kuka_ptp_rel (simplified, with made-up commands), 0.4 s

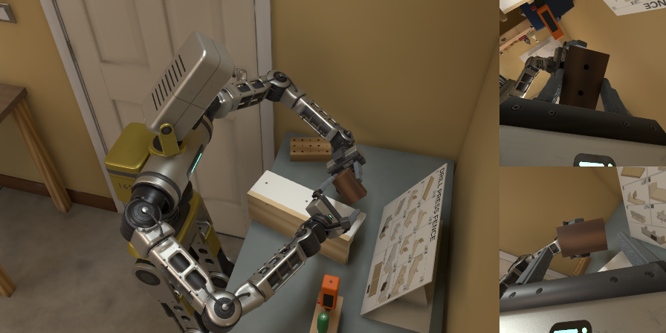R joints 66 30 -79 95 -55 11 -16, 506 93 267, 30 95 -11, 71 -30 -64, 110. L joints 65 57 -87 83 13 54 20, 513 156 255, 25 -96 13, 72 28 63, 59. Torso joints 469. Base. Camera 598 -909 1445, -24 65 -73, 96 29 -5

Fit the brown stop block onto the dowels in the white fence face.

R: PTP_REL {A1 -0.15, A2 -0.06, A3 0.19, A4 -0.16, A5 0.04, A6 0.18, A7 -0.15}
L: PTP_REL {A1 -0.67, A2 -1.76, A3 0.88, A4 -1.85, A5 1.10, A6 1.45, A7 -0.99}
L: GRIP(49.1)
